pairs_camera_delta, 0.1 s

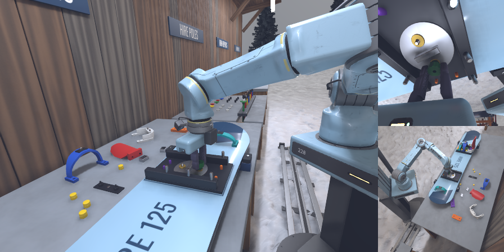R 35 95 522, 7 95 30, 61 -28 74, 23. Base. Camera 325, -7 -95 -30

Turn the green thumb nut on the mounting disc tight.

position x=+0 y=+1 z=+1 rotation rx=+0.1 ry=+1.4 rz=+0.4 grip=+15 | base forward=+0 left=+0 turn_left=+0.0
